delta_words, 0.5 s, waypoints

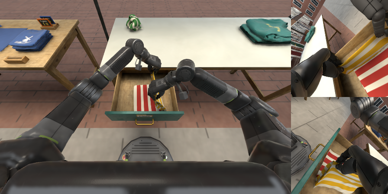R 55 476 265, 1 100 0, -100 1 0, 0, tips 14 38 125, 21 51 126, 4 53 126, -12 47 121, -28 49 110. L 54 479 459, 1 99 16, -100 1 0, 0, tips 15 -37 124, 21 -51 126, 2 -48 126, -12 -47 122, -28 -49 109. Base. Head 0 54. Camera 1293, 0 87 50, 100 0 0

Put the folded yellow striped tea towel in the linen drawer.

R left 99 down 86 tipright 7 open 1t505532484i498482491m501489495r500500500l500501500 L left 99 down 83 cw 1 tipright 7t503468485i498519491m503509494l500500500 B500500500 E499500
